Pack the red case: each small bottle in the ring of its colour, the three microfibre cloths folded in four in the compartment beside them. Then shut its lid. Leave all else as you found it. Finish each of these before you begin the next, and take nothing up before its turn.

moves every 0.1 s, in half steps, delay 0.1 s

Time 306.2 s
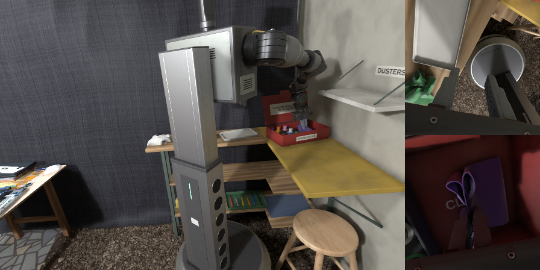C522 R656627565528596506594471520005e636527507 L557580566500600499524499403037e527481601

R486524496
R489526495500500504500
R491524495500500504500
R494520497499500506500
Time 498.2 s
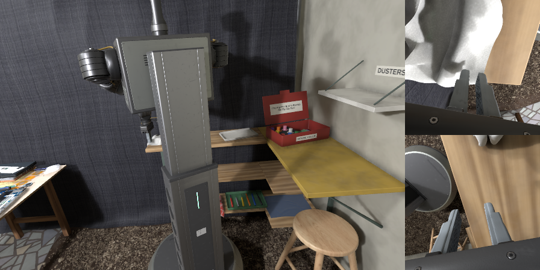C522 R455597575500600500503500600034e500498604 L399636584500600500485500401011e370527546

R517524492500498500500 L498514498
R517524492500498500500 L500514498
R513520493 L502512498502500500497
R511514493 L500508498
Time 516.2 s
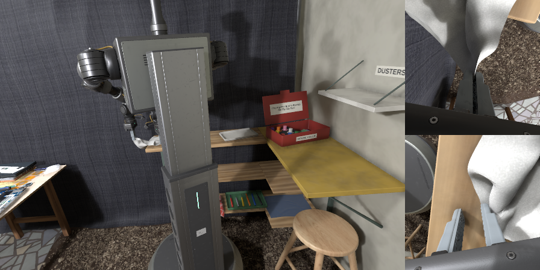C522 R420639579500600500455500590025e467531587 L372629584500600500499500400003e352523539

R505504491
R508504487
R510504483
R510502481
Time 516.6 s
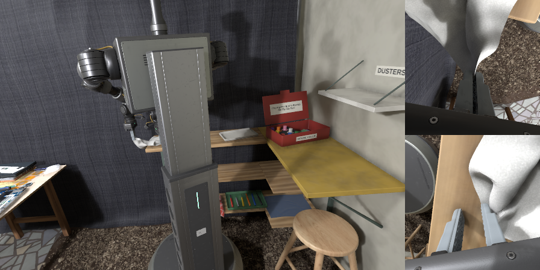C522 R421639578500600500455500590026e468531588 L372629584500600500499500400003e352523539

R513502479 L502500500
R511502479
R510502481 L502500498
R508502481
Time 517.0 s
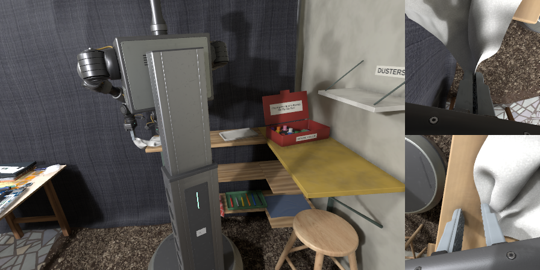C522 R423639574500600500455500590025e469532588 L372629584500600499499499400003e352523539

R510502481
R508502483
R507502489
R505502493
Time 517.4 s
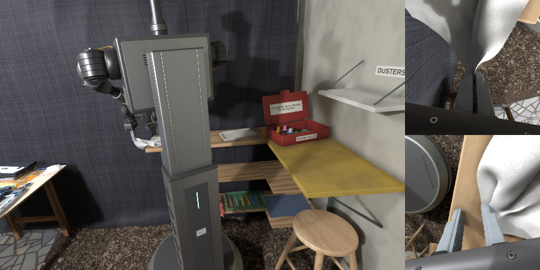C522 R424639571500600500455500590025e470532588 L372629584500600500499500400003e352523539

R503502494 L498500498
R500502496
hold
hold
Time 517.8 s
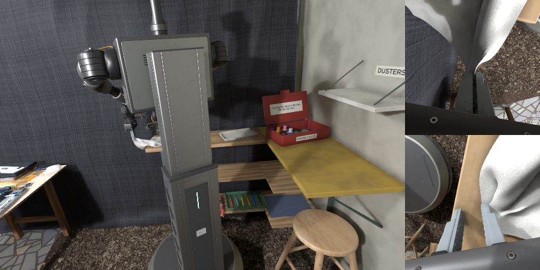C522 R424639571500600500455500590025e470532588 L372629584500600500499500400003e352523539

R502498496
R502492496
R502486496
R500480498500500500504
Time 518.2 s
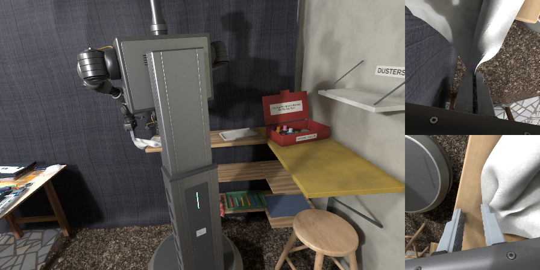C522 R425638570500600500455500590025e470532588 L372629584500600499499499400003e352523539

R500476500
R497474506500500500508
R495474511
R492476513500500500503
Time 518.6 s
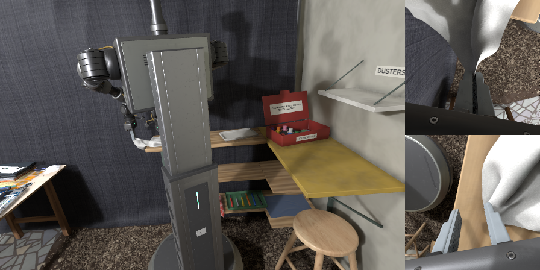C522 R424634571500600500455500590033e470529590 L372629584500600500499500400003e352523539

R493480511
R495484509
R498490504
R500496500 L502498498
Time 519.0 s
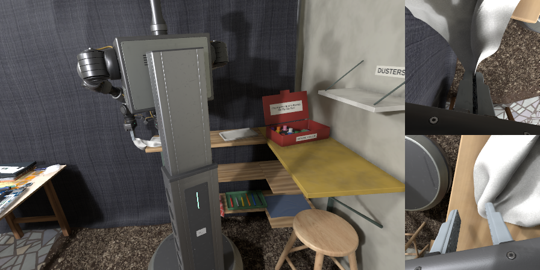C522 R423630574500600500456500590036e470526591 L372629584500600500499500400003e352523539

R502500498
hold
hold
R504494497500500504500e507490507 L506486497
R508488497497502508500 L513472495500498500500
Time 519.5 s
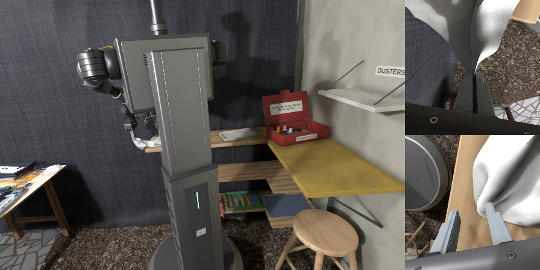C522 R423630574500600500455500590036e470525591 L372629584500600500499500400003e352523539

R513480495495504511500 L519454492500496500500
R515476494494504513500 L526442487500494500500
R519472494494504517500 L529434489500494500500
R521472494494506517500 L530436487500494500500e496452503
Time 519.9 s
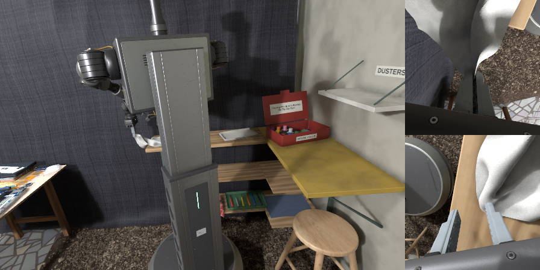C522 R425626573493600497457500590036e477523595 L376621583500600500502500400003e350518539

R521472494492506517500 L530436487500494500500e498454504
R517472494492504517500 L528434485500494500500
R519472494492504517500 L528438483498494500500
R519472494492504515500 L526440483498494500500
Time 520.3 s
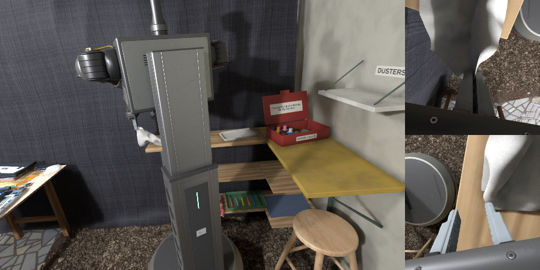C522 R429621572481598493461499592036e490521600 L382608581500600500506501400003e348509539

R519472494492506515500 L528442481500494500500
R519472494494506517500 L529442479500494500500
R519472494494506517500 L531444478500492500500e506446501
R519472494494504517500 L531442478498492500500e514442504
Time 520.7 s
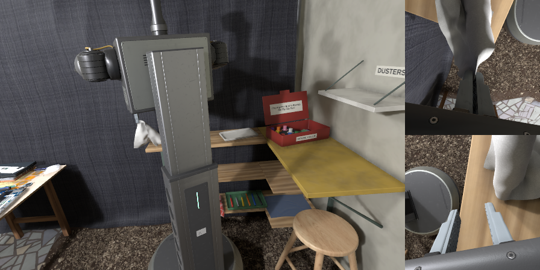C522 R433615572469594489464500593036e504521603 L387596577499600500510500401003e348502539

R519476494492504519500 L531444478498494500500e512448501
R519478494492504519500 L531444478500494500500e512446499
R517482494493504521500 L531446478500494500500
R513478495493504523500 L529444477500494500500
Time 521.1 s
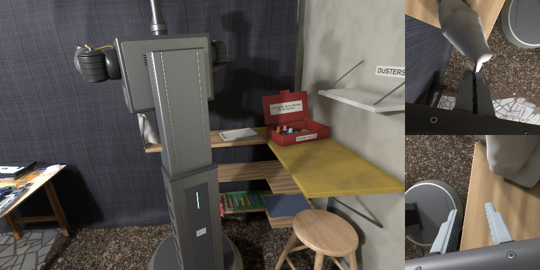C522 R437610571457589485467500594036e518522604 L393584573500600500515500401003e350490539

R515480496493504523500 L525444479498494500500e513452495
R514480498493502523500 L520446482498494500500e515440492
R515482496493502523500 L516452486e511450491
R515482496493504523503 L512456487500496500500e505462491
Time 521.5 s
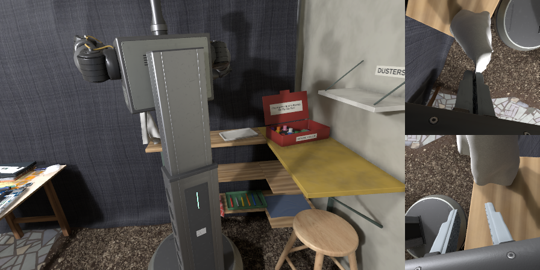C522 R439606570443580482470499595036e533525601 L399573570499600500519500402003e353480538

R515482496493504523500 L507458491e501470490
R515480496493504523500 L505458493500496500500e499468488
R515480496493502523500 L505458493
R515480496493502525500 L505458493500496500500
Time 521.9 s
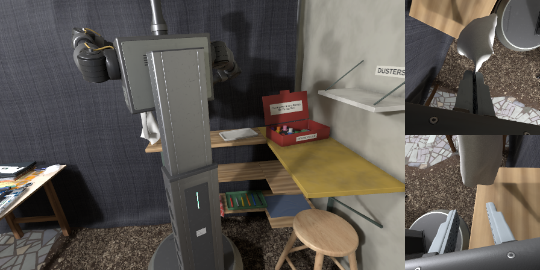C522 R442602570431569480472499596039e547529597 L400564568500600500522500402003e353473536

R516480498493504525500 L505458493e506464487
R517482496493504523500 L505458493500496500500e512452483
R513484495494502519500 L505464493e512458485
R508488497496502514500 L503476494e505476491
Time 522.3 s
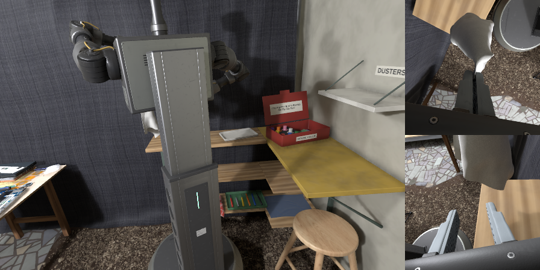C522 R446598570420556479474499597039e558532591 L401556567500600500524500403003e355465533

R504492498 L500488496
hold
hold
L500500498
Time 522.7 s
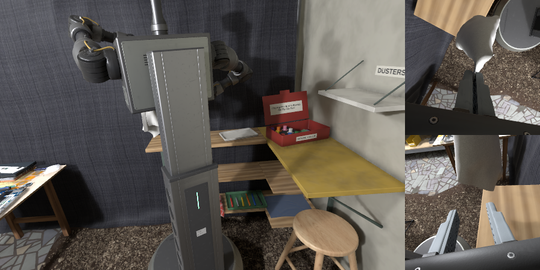C522 R447596569416550479475500597039e561533589 L402552566499600500524500403003e356462532

R500500498 L500500498500498500500
R500500498500500502500
hold
R502500498500500500500 L502498498
